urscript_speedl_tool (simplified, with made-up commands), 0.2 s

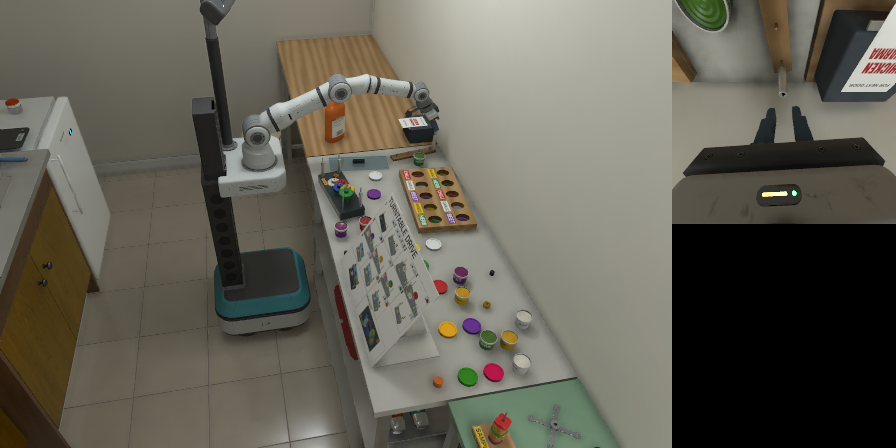R 483 1322 2146, 44 89 14, -30 0 95, 23. Base. Camera 1462, 1 67 74, 100 -1 0

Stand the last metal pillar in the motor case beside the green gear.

speedl(in_tool([0.006, 0.001, 0.009, 0.00, 0.00, 0.00]), a=5)
rq_move(202)
set_base([0.000, 0.000, 0.00])
